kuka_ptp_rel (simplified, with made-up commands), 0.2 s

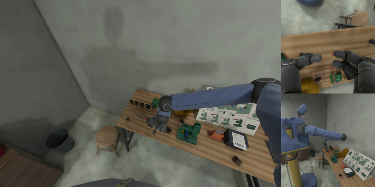R joints 79 26 -110 123 -68 -39 112, 570 -13 95, 28 11 -95, 29 94 19, 30, tips 0 -29 159, 15 24 160, -15 23 160. Torso joints 863. Base. Camera 137 11 882, 70 15 -70, 20 -98 0

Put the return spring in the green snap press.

PTP_REL {A1 -0.56, A2 -4.02, A3 0.98, A4 -3.19, A5 0.61, A6 -0.53, A7 3.03}
GRIP(28.9)
SET_index({index_x 0.0, index_y 1.4, index_z 0.1})
SET_middle({middle_x 0.0, middle_y 2.2, middle_z 0.1})
SET_torso({t1 -0.8})
